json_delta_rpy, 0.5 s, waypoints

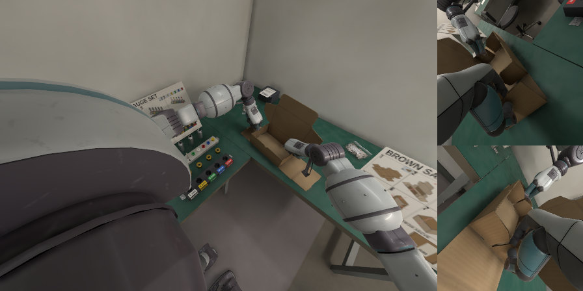R 716 127 850, 48 -4 -88, 8 100 0, 0, tips 24 46 133, 28 65 135, 9 56 79. L 713 411 847, 30 10 -95, 9 99 13, 0, tips 25 -47 129, 28 -70 131, 9 -55 85. Base. Camera 108 55 1514, 40 46 -79, 75 -66 0

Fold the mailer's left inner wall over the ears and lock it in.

{"right": {"position": {"x": 0.5, "y": -0.3, "z": -11.7}, "rotation": {"roll": -0.4, "pitch": 0.4, "yaw": 0.2}, "thumb": {"thumb_x": 3.6, "thumb_y": 20.6, "thumb_z": -10.6}, "index": {"index_x": 4.1, "index_y": -19.3, "index_z": -13.4}, "middle": {"middle_x": 0.0, "middle_y": -0.7, "middle_z": 0.6}}, "left": {"position": {"x": -1.4, "y": -1.2, "z": -0.4}, "rotation": {"roll": 8.5, "pitch": -0.5, "yaw": -0.2}, "thumb": {"thumb_x": 1.8, "thumb_y": -13.0, "thumb_z": -3.5}, "index": {"index_x": 2.1, "index_y": 10.5, "index_z": -2.7}, "middle": {"middle_x": 0.0, "middle_y": 0.0, "middle_z": -1.6}}}
